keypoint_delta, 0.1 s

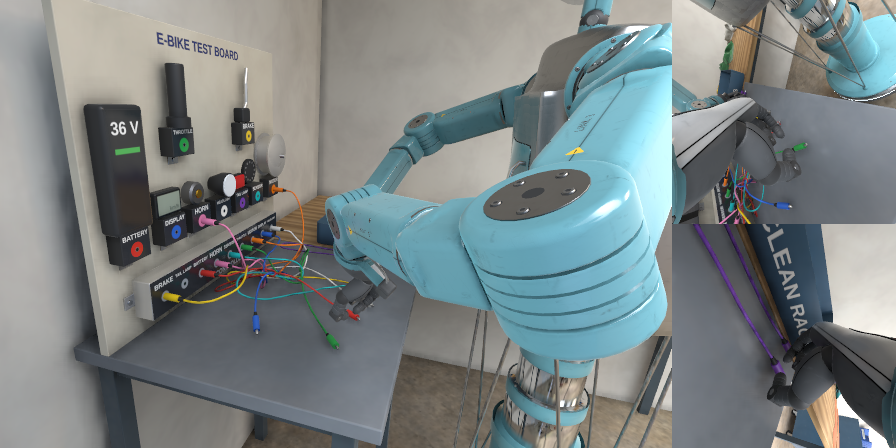R 193 421 996, 46 87 -14, 29 0 96, 10, tips 17 28 105, 18 64 107, 6 43 74. L 31 338 564, -39 91 11, -62 -17 -77, 11, tips 18 -28 107, 17 -66 108, 6 -43 74. Base. Camera 429, 1 30 95, 100 -4 0

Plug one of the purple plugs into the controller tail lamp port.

R500506500498499495500499504t501500501i500503501m500501500 L500500500497499497503501503t500500500i500500499m500500499
